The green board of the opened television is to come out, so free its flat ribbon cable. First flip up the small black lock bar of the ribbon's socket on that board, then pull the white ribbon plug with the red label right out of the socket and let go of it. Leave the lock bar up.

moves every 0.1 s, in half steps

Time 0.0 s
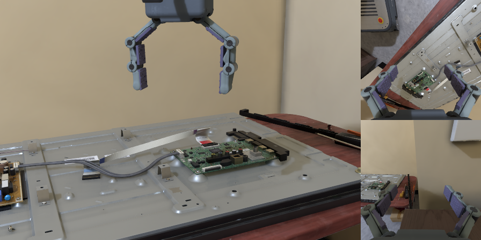C516 R689490396451513586587505548106e682473274 L500528378500600500405500530106e469417326

R500498497 L500496497500500500460
R502494499 L501496504504512502460e497542471
R502488499 L507496518508530504460
R502480499502498499500 L514496533512548505500
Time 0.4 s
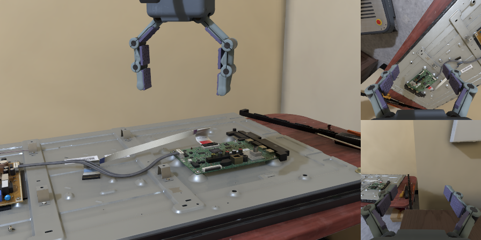C516 R689489396451513586587505548106e682473274 L500528380499600502408499539096e468422322

R503472497 L521496547517568512460
R504466499502498499500 L526498559520584517460
R506464501502498499500 L529496567521594522460
R504462499503498497500 L530496571520598527460
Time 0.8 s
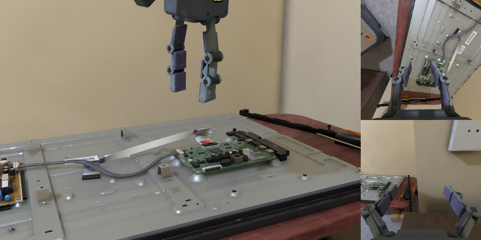C516 R690484396450513586587504550106e684472274 L504528390494599514436486576040e473442314

R503460497503498497500 L530496574520600530460
R503460497503498497500 L529496572518600534468
R502460499 L529496572516598538500
R500462497502496499500 L529496572516598541500
